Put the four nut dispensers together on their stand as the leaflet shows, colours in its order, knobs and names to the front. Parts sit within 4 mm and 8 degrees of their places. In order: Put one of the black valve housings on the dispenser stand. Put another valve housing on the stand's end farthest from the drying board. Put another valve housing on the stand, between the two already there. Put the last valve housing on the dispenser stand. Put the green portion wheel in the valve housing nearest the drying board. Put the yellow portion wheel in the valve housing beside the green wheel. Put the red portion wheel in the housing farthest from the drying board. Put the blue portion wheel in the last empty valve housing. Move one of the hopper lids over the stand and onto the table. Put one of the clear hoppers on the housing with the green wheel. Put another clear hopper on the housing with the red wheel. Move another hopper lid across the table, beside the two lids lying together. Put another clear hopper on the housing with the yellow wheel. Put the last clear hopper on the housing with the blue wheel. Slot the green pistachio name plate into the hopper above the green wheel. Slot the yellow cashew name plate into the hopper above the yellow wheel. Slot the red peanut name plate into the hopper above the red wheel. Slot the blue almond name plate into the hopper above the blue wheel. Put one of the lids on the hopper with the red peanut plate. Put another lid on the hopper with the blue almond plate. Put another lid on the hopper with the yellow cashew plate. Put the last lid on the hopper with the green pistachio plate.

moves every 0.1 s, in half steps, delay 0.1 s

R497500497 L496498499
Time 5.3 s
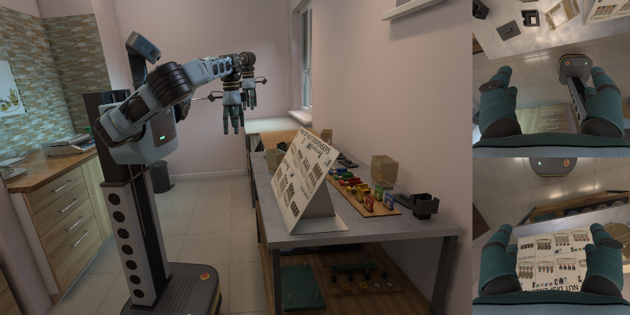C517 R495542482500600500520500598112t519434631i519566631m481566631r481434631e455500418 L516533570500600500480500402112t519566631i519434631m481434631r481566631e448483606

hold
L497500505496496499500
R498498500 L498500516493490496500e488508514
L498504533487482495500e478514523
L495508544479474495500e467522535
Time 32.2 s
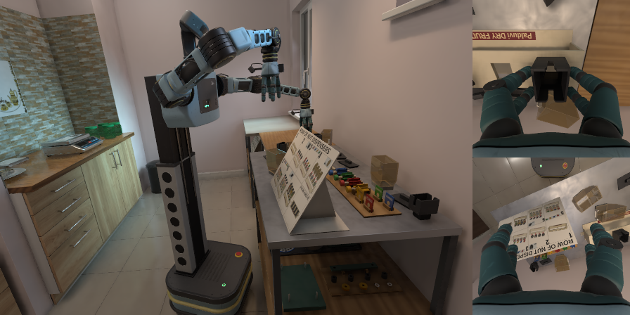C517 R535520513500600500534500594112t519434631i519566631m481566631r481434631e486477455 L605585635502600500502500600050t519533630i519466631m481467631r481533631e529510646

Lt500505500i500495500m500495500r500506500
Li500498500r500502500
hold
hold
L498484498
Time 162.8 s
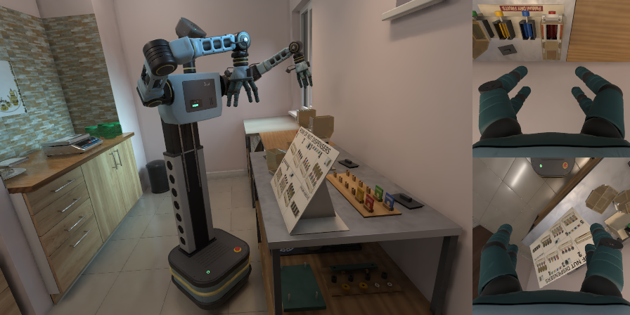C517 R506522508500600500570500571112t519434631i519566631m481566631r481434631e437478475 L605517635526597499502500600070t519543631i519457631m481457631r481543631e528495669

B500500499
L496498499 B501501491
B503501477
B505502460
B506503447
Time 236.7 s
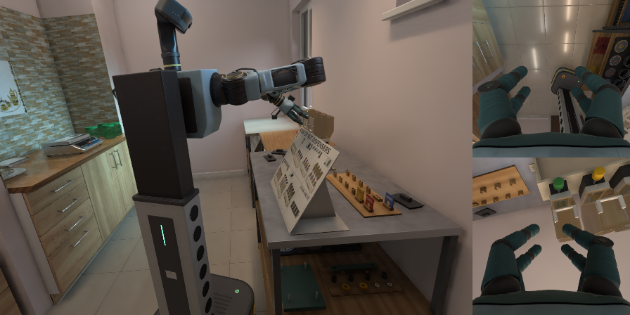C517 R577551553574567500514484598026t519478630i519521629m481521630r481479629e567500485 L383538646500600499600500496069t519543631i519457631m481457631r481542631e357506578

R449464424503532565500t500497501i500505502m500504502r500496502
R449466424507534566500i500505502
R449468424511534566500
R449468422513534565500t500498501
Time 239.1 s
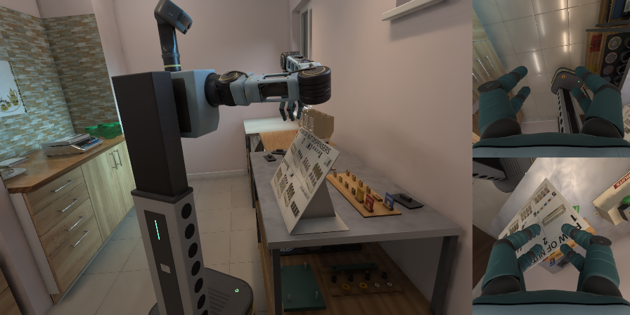C517 R555542511500600499570500571029t519477631i519523631m481523631r481477631e555509439 L407538661499600499598500480069t519543631i519457631m481457631r481542631e369506595

R500500498 B518517432
B519519427
B521519422
B522520419
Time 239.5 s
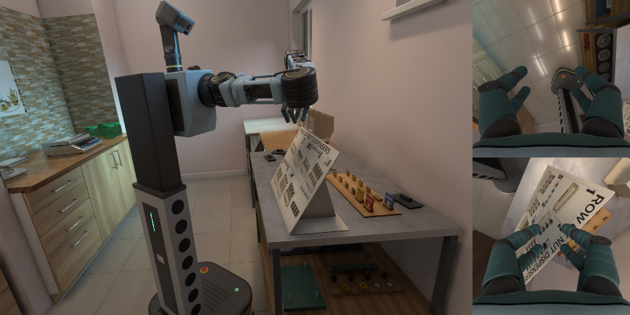C517 R555542496500600499583500555029t519477631i519523631m481523631r481477631e541509426 L441538673499600499592500461069t519543631i519457631m481457631r481542631e390506616

B523521417
B523521415
B523521414
B522521415
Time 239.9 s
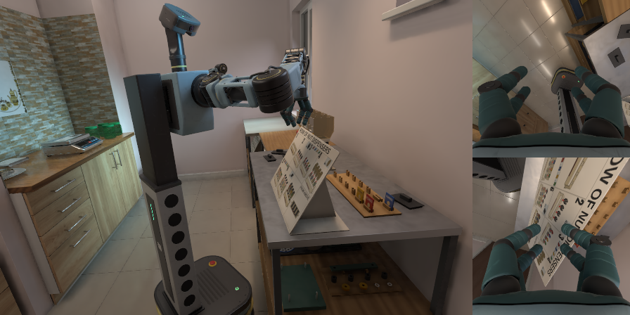C517 R552542480500600499594500533029t519477631i519523631m481523631r481477631e521509415 L484538679499600500580500439069t519543631i519457631m481457631r481542631e420506636

B522521417
B522520419
B521520422
B520519426
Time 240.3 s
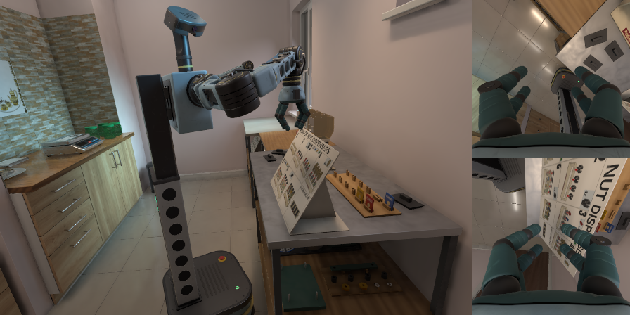C517 R544542464500600499600500510029t519477631i519523631m481523631r481477631e499509409 L526538674499600500563500422069t519543631i519457631m481457631r481542631e454506648

B519517430
B517516436
B515515443
B513513450
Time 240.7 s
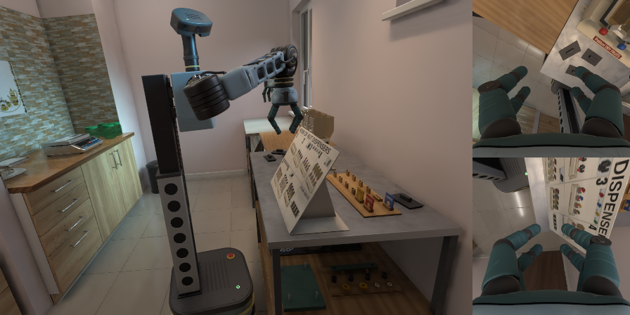C517 R535542453500600499599500490029t519477631i519523631m481523631r481477631e479509408 L560538663499600500546501411069t519543631i519457631m481457631r481542631e485506651

B511511457
B509509464
B507507473
B505505482
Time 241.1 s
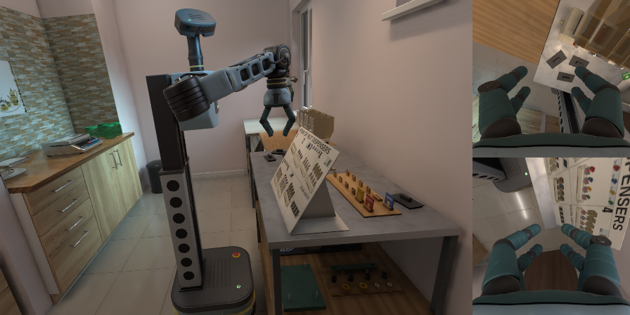C517 R529542448500600499598500478029t519477631i519523631m481523631r481477631e467509410 L579538653499600500535501406069t519543631i519457631m481457631r481542631e504506650

B502502491
hold
hold
hold
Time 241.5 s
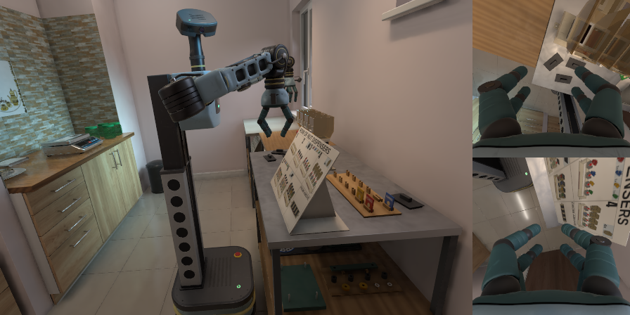C517 R527542447500600499597500475029t519477631i519523631m481523631r481477631e463509411 L582538650499600500533501405069t519543631i519457631m481457631r481542631e509506649

hold
hold
E508501
E531505
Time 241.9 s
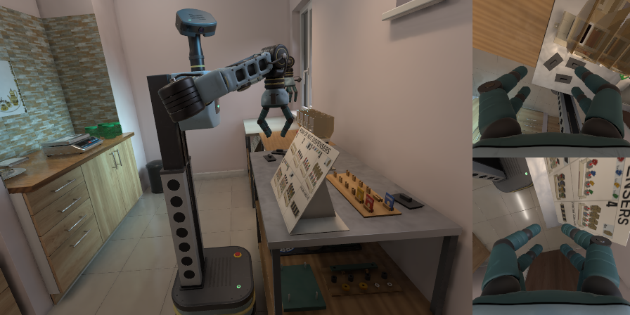C517 R528542447500600499597500476029t519477631i519523631m481523631r481477631e464509411 L582538650499600500533501406069t519543631i519457631m481457631r481542631e509506649

E563509
E597514
E625518
E643521
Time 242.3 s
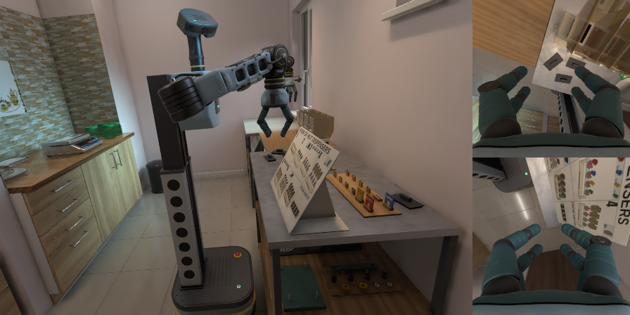C517 R527542446500600499597500476029t519477631i519523631m481523631r481477631e464509411 L582538650499600500533500406069t519543631i519457631m481457631r481542631e509506649

E648521
E640520
E620517
E589513
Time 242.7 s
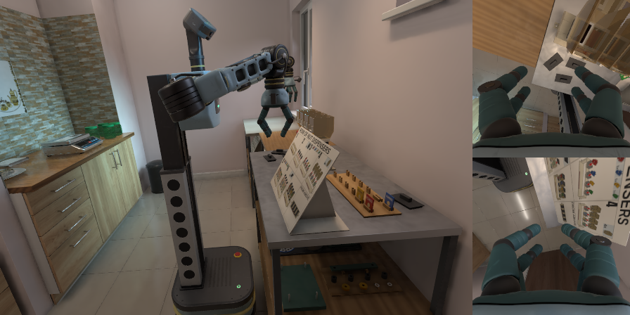C517 R527542447500600499597500476029t519477631i519523631m481523631r481477631e464509411 L582538650499600500533500406069t519543631i519457631m481457631r481542631e509506649

E553508
hold
hold
hold
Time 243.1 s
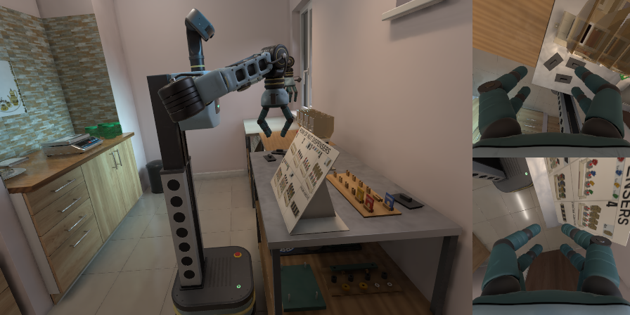C517 R527542447500600499597500476029t519477631i519523631m481523631r481477631e464509411 L582538650499600500533500406069t519543631i519457631m481457631r481542631e509506649

hold
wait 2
L493500487500496502500t500494499i500508500m500507500r500493500
L488504473498490504500t500489499i500513500m500512500r500488500
L478514444498478506500t500488500m500512500r500488500
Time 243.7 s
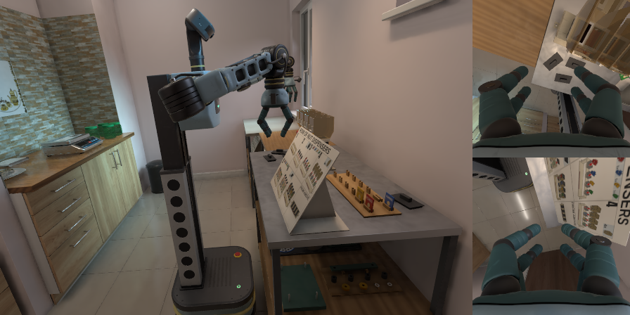C517 R527542447500600499597500476029t519477631i519523631m481523631r481477631e464509411 L582538649499600500534501406063t519540631i519460631m481459631r481540631e509506649

L470526422495466510500t500488500i500512500m500512500r500488500
L463540401493454514500t500488500i500512500m500512500r500488500e491514507
L460554393489446515500t500488500i500512500m500512500r500488500
L458562389487442517500t500488500i500512500m500512500r500488500
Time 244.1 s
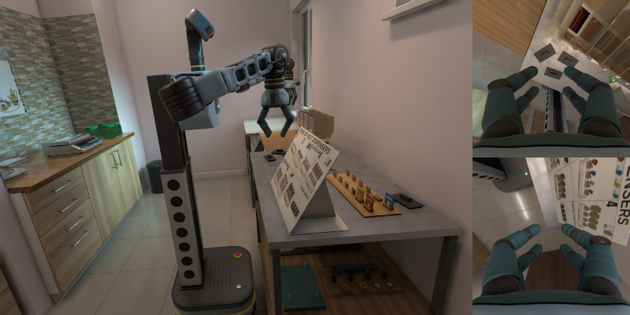C517 R527542447500600499597500476029t519477631i519523631m481523631r481477631e464509411 L577542637494600497551501414034t519525631i519475631m481474631r481526631e508508650

L460566391485438517500t500498499i500503499m500504499r500496499
L464568391483436515500t500490497i500516495m500516495r500484495
L466568393481434515500t500498500i500503500m500504500r500497500
L470570393479432512500t500490497i500514495m500514495r500486495
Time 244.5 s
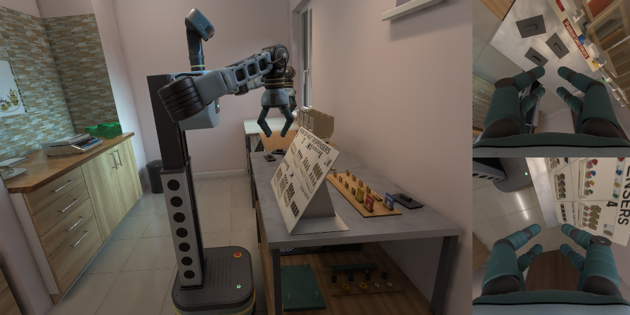C517 R527542446500600499597500476029t519477631i519523631m481523631r481477631e464509411 L571553618488598487577501437013t519515629i519486629m481486629r481514629e507512651

L472570396477432510500t500501502i500498502m500498502r500502502
L474570396477432508500t500496499i500508498m500508498r500492498
L478572396475432506500t500504502i500494503m500495503r500505503
L480574394476432504500t500502501i500496502
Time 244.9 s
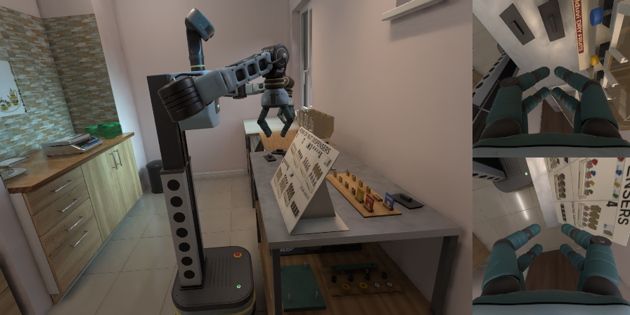C517 R527542446500600499597500476029t519477631i519523631m481523631r481477631e464509411 L567565601491595472595500470004t519511630i519492629m481491629r481508629e505518652

L482576394476434502500r500506502
L484578392476436500500i500497501
L484578392476436498500
L484580391478438496500
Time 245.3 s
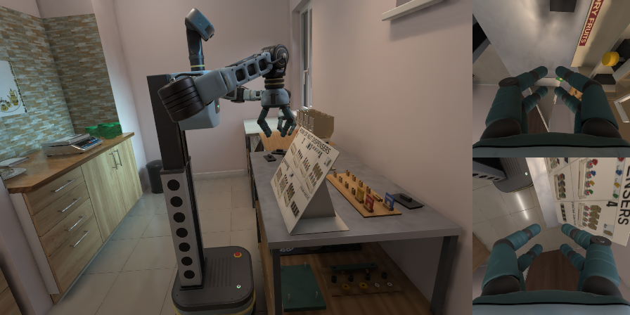C517 R527542446500600499597500476029t519477631i519523631m481523631r481477631e464509411 L565578583502591459600500506011t519514631i519487631m481487631r481513631e502524652

L484580389478440494500
L484582387481444493500
L484578387483450491500
L486570399486466493500
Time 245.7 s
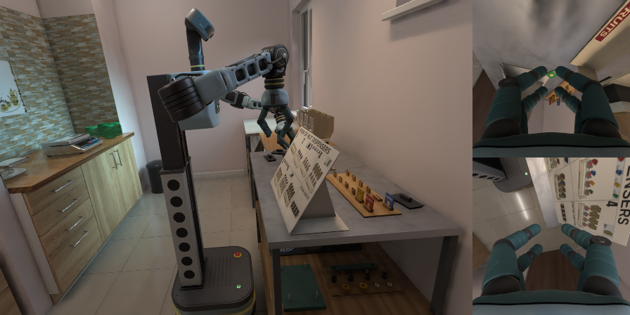C517 R527542446500600499597500476029t519477631i519523631m481523631r481477631e464509411 L563591565519586453592500539012t519514631i519486631m481486631r481514631e502532649

L488556415490480493500
L499540438
L507526456498496498500
L517518467
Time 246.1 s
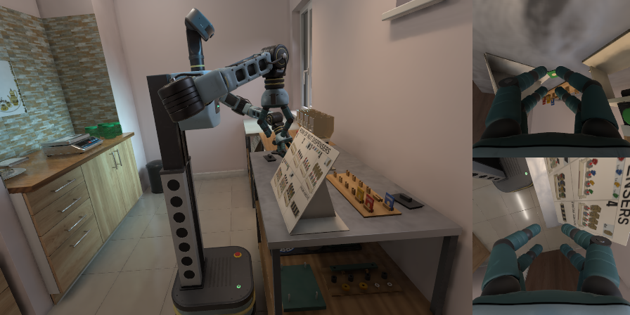C517 R527542446500600499597500476029t519477631i519523631m481523631r481477631e464508411 L562600551527583452587500549012t519514631i519486631m481486631r481514631e505541642

L518514473
L520512473
L520510475
L520510475
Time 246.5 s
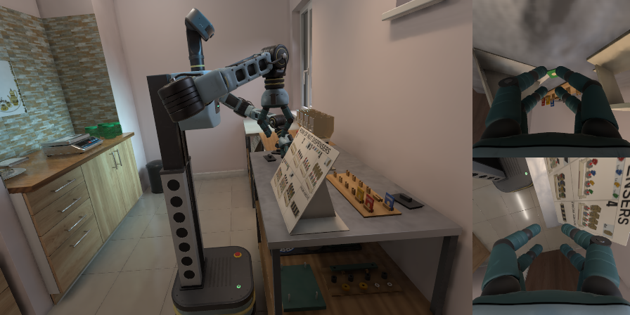C517 R527542446500600499597500476029t519477631i519523631m481523631r481477631e464509411 L565603546527583452587500549012t519514631i519486631m481486631r481514631e508544636

L520510475
L520512475
L520512475
L520512475
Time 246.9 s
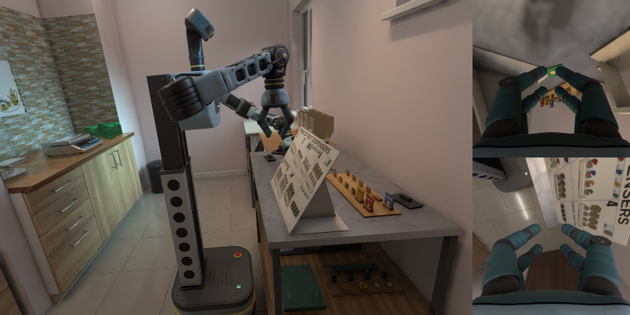C517 R527542446500600499597500476029t519477631i519523631m481523631r481477631e464509411 L569605542527583452587500549012t519514631i519486631m481486631r481514631e510545631

L520510475
L520510475
L520510477
L520510475
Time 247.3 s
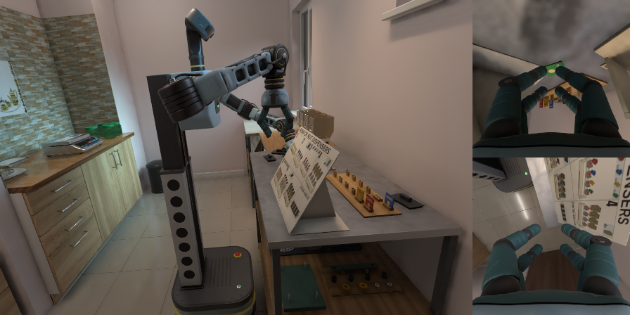C517 R527542446500600499597500476029t519477631i519523631m481523631r481477631e464509411 L573607538527583452587500549012t519514631i519486631m481486631r481514631e513547626

L520510475
L520510475
L520510475
L520512475
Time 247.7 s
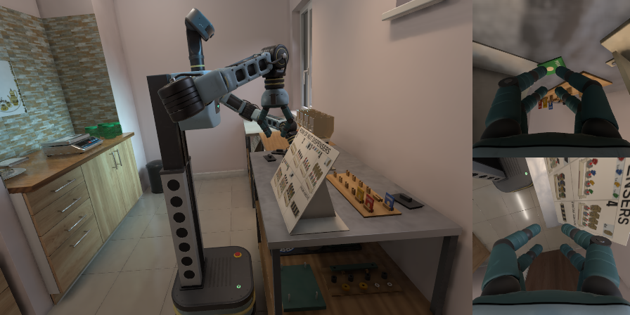C517 R527542446500600499597500476029t519477631i519523631m481523631r481477631e464509411 L576609533527583452587500549012t519514631i519486631m481486631r481514631e515547620

L520512477
L520512477
L520510477
L518510477
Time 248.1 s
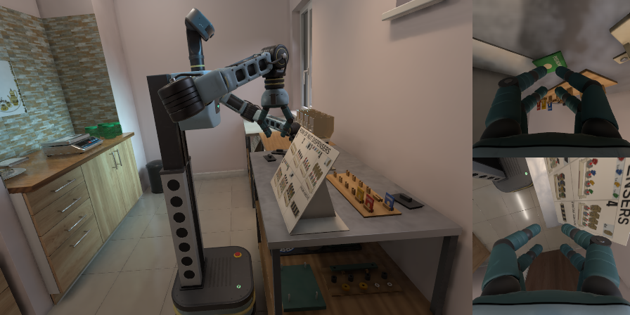C517 R527542446500600499597500476029t519477631i519523631m481523631r481477631e464509411 L580611529527583452587500549012t519514631i519486631m481486631r481514631e517548614

L515508481
L509504489
hold
hold
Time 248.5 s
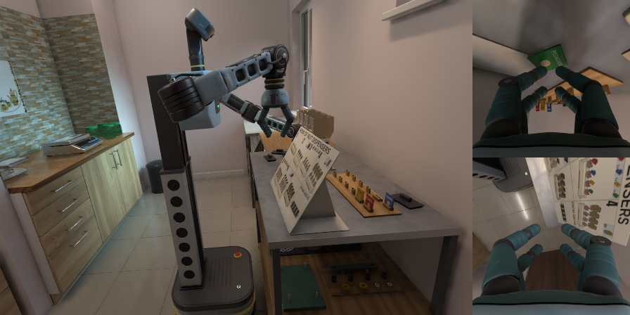C517 R527542446500600499597500476029t519477631i519523631m481523631r481477631e464509411 L583613526527583452587500549012t519514631i519486631m481486631r481514631e518548609

L500498502
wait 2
L498500500
L498504502
L498508502
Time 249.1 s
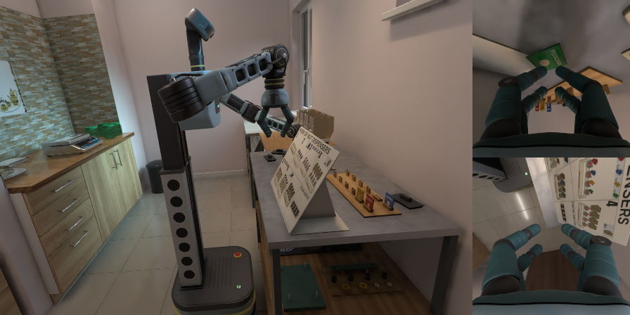C517 R527542446500600499597500476029t519477631i519523631m481523631r481477631e464509411 L583613526527583452587500549012t519514631i519486631m481486631r481514631e518548608

L498512502
L498512502
L498512502
L498512502
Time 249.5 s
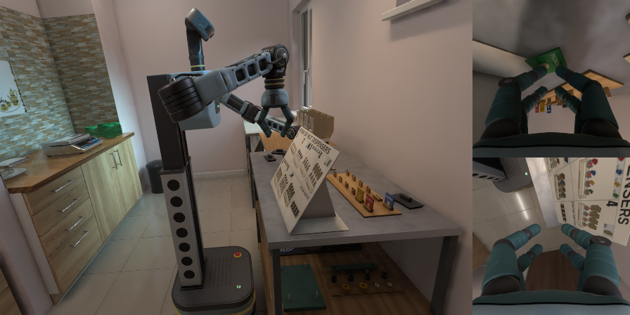C517 R527542446500600499597500476029t519477631i519523631m481523631r481477631e464509411 L583615526527583452587500549012t519514631i519486631m481486631r481514631e518549608

L498498502
Li500499501
hold
hold
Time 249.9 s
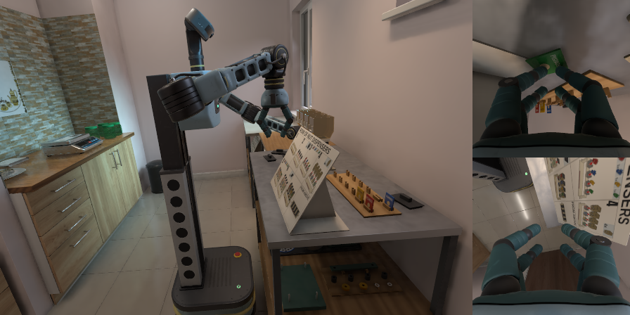C517 R527542446500600499597500476029t519477631i519523631m481523631r481477631e464508411 L583615526527583452587500549011t519514631i519487631m481486631r481514631e518549607

Li500499501
hold
hold
hold
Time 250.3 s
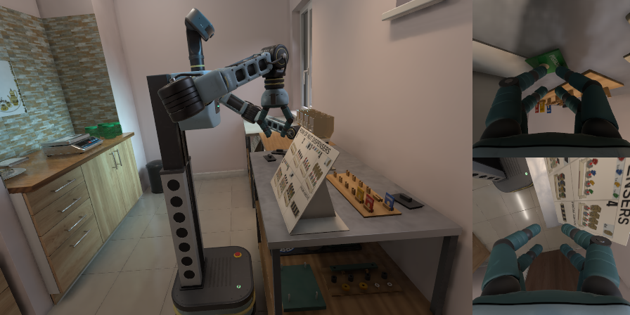C517 R527542446500600499597500476029t519477631i519523631m481523631r481477631e464509411 L583614526527583452587500549012t519514631i519486631m481486631r481514631e518549608

L493500508
L485500515
L478500524
L472500530i500499500
L472500532
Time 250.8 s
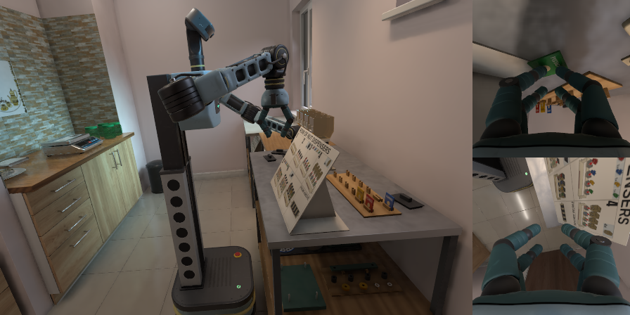C517 R527542446500600500597500476029t519477631i519523631m481523631r481477631e464509411 L581614527528583452587500550012t519514631i519486631m481486631r481514631e517549610

L472498532
L470500532
L470500532i500501500
L470500532
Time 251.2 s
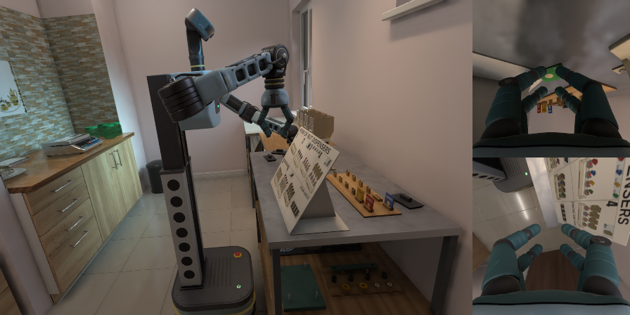C517 R527542446500600499597500476029t519477631i519523631m481523631r481477631e464509411 L577615533528583452587500550012t519514631i519485631m481486631r481514631e515550617

L470500532
L470500532
L469500534
L470500532
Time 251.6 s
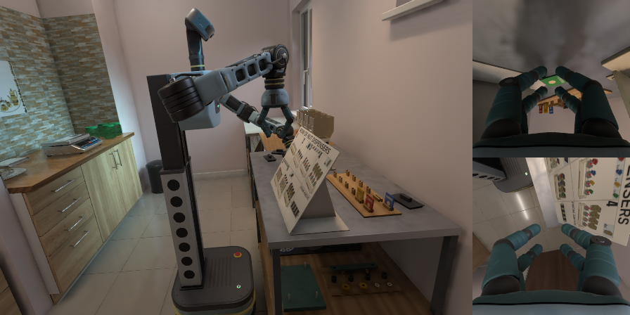C517 R527542446500600500597500476029t519477631i519523631m481523631r481477631e464509411 L572615538528583452587500550012t519514631i519486631m481486631r481514631e511550623

L470500532
L470500532
L471500534
L471500534
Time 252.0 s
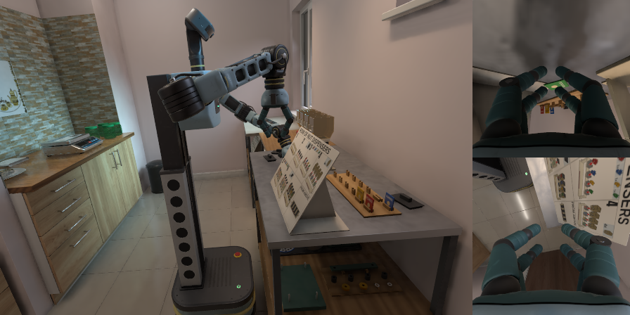C517 R527542446500600500597500476029t519477631i519523631m481523631r481477631e464509411 L567615543528583452587500550012t519514631i519486631m481486631r481514631e508550629

L470500532
L470500532
L470500532
L472502530
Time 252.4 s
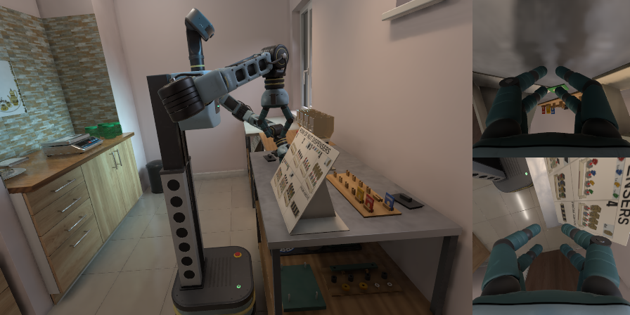C517 R527542446500600499597500476029t519477631i519523631m481523631r481477631e464509411 L563615548528583452587500550012t519514631i519486631m481486631r481514631e504549635

L474502526
L483502519
L489500511
L496500506
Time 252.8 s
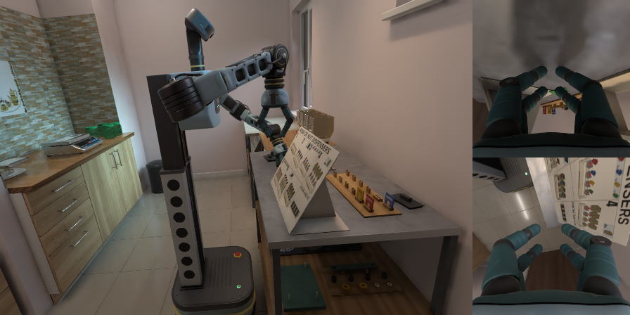C517 R527542446500600499597500476029t519477631i519523631m481523631r481477631e464509411 L559615552528583452587500550012t519514631i519486631m481486631r481514631e501548639

hold
hold
L498486502t500499499i500503499m500502499r500498499
L500476498t500494498i500510496m500509497r500491497
L517474481t500498500i500505499m500504499r500496499
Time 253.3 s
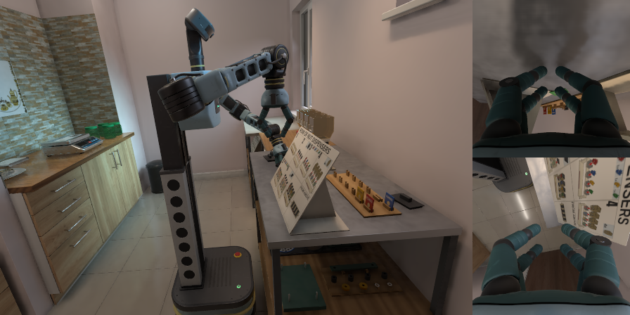C517 R527542446500600499597500476029t519477631i519523631m481523631r481477631e464508411 L558615553527583452587500549011t519514631i519487631m481486631r481514631e501548639

L535480461t500493498i500511496m500511496r500489496
L553488440t500503501i500497501m500497501r500503501
L563494431t500502501i500495502m500496502r500504502
L568496425
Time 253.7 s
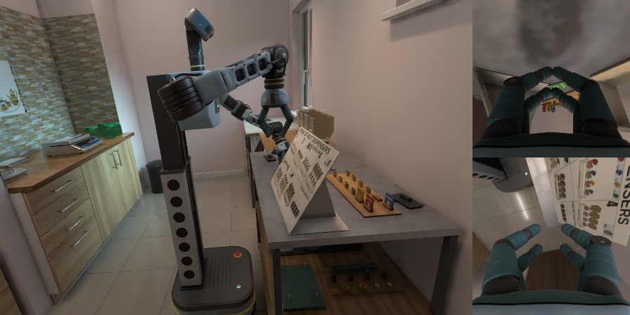C517 R527542446500600499597500476029t519477631i519523631m481523631r481477631e464508411 L563612548527583452587500549000t519509630i519495629m481493629r481507629e505548635

L570496423
L570496423
L570496423
L568498423498498498500
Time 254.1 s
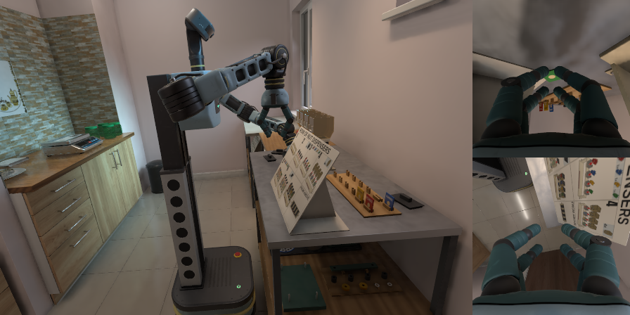C517 R527542446500600499597500476029t519477631i519523631m481523631r481477631e464509411 L575611535527583452587500549007t519512631i519489631m481489631r481512631e513550620

L568496425
L561498434
L550498446
L531508466
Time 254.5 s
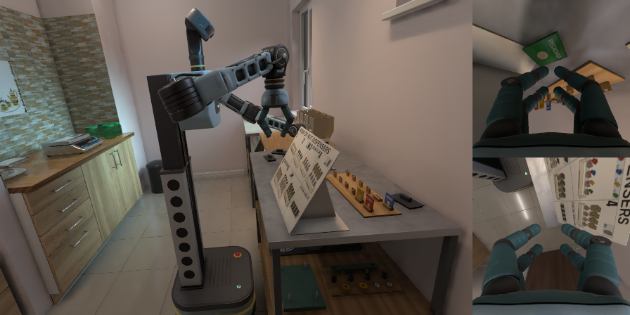C517 R528542446500600499597500476029t519477631i519523631m481523631r481477631e464509411 L586611522527583451587501549007t519512631i519489631m481488631r481512631e519548603

L515516483
L504522496
L500522502
L493516510
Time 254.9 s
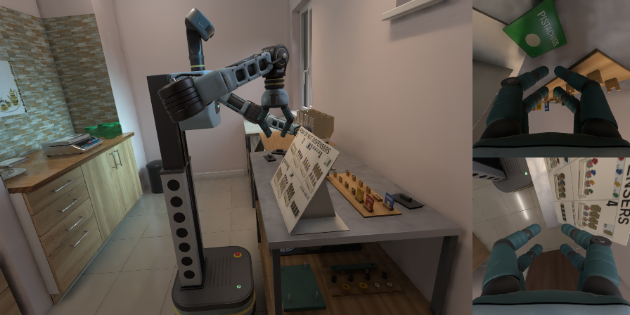C517 R527542446500600499597500476029t519477631i519523631m481523631r481477631e464508411 L590614518527583451587500550007t519512631i519489631m481488631r481512631e520547594

L491508515
L486502521
L484498523
L484498525
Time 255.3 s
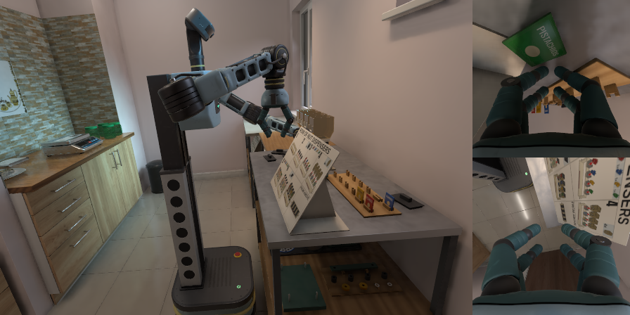C517 R527542446500600499597500476029t519477631i519523631m481523631r481477631e464509411 L589616519528583451587500550007t519512631i519489631m481488631r481512631e519548596

L484498525
L484500527
L484500527
L484500527
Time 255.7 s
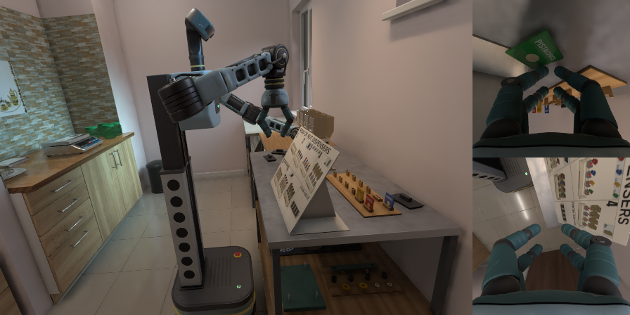C517 R527542446500600499597500476029t519477631i519523631m481523631r481477631e464509411 L587616523528583451587500550007t519512631i519489631m481488631r481512631e518549602

L484498527
L484498525
L484498525
L486500523
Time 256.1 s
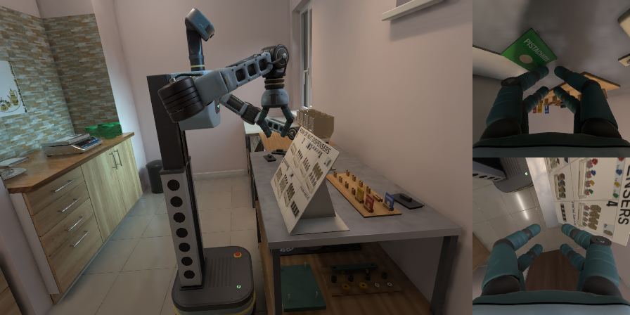C517 R527542446500600499597500476029t519477631i519523631m481523631r481477631e464509411 L585616527528583451587500550007t519512631i519489631m481488631r481512631e517550607

L486500521
L491498515
hold
hold
